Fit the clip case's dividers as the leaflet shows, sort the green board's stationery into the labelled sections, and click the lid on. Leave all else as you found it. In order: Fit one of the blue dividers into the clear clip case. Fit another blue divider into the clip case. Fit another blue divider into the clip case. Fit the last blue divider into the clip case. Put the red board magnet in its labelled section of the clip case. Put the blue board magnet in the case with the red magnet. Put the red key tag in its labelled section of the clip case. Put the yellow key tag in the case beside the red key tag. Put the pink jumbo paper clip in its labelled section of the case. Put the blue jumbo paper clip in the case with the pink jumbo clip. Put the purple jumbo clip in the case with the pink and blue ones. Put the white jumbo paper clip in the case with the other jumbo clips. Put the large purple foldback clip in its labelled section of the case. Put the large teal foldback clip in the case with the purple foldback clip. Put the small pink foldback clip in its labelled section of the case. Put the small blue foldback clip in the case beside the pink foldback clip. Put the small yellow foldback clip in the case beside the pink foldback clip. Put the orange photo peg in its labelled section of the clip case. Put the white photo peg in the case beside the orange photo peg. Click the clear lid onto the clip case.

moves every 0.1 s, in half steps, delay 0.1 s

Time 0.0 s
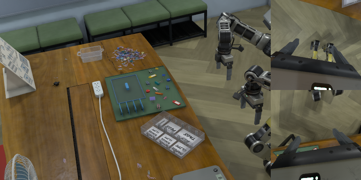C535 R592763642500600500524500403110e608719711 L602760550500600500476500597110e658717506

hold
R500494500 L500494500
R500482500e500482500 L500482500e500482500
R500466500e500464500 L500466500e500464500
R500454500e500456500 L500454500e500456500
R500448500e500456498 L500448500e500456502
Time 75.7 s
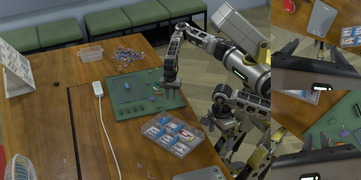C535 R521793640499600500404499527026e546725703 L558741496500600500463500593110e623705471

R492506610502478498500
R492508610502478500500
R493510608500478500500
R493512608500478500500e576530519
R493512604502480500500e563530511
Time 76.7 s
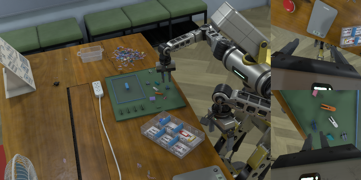C535 R518797687500600500400500495026e583738718 L558742496500600500463500593110e623705471

hold
R500520498
R502538500
R502536500
R500526500
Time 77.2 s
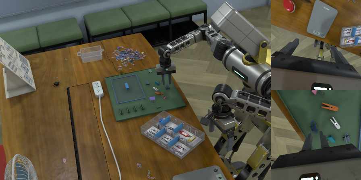C535 R518803687500600500400500495026e582737718 L558741496500600500463500593110e623705471

R500516500
hold
hold
R500498500500500500474
hold
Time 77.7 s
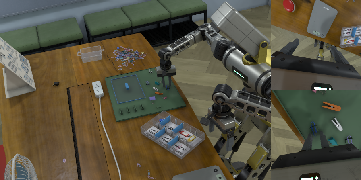C535 R518805687500600500400500495021e582737718 L558741495500600500463500593110e623705471

hold
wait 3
R500476500
R501452492498502500500e510506501
R504454458498508500500e490502499
R503470420500516500500e460492494
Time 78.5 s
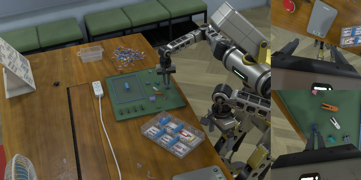C535 R518800687500600500400500496012e583737718 L558742496500600500463500593110e623705471

R505478398502520500500e443484492
R507480392500522498500
R507482392498522500500
R506486390498522500500
R506490390498522500500
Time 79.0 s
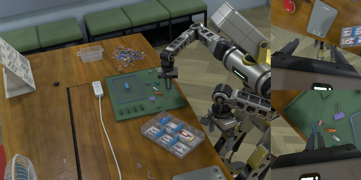C535 R520793660500600500401500514012e566732715 L558741496500600500463500593110e623705471

R508492390500522500500
R508492390500522500500e403458430
R506494390498522500500e409458418
R506494390498522500500
R506496390498522500500
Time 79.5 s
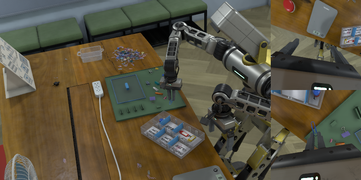C535 R521791629500600501406500534012e539721697 L558741495500600500463500593110e623705471

R506498390498522500500
R506500390498522500500
R506502390498522500500e455486389
R506504390500522502500
R506506390500522502500
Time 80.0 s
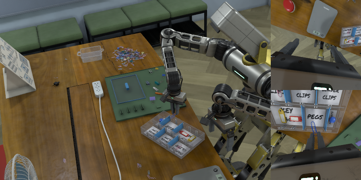C535 R523791599501600500415500553012e522716668 L558741496500600500463500593110e623705471

R506508390498522500500
R505510392498522500500
R505512396500520502500
R502514413500516502500
R501512437498512502500
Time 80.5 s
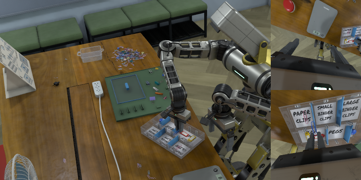C535 R525793568500600501428500569012e518718637 L558742496500600500463500593110e623705471

R500508470
R499502492498502500500
hold
hold
R498520502502500500500
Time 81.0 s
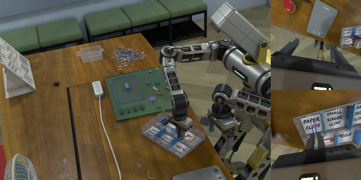C535 R526795560500600500432500573012e519720629 L558741496500600500463500593110e623705471

R498540502e501512490
R498546502
R498540502
R498532502
R500520500500500500510
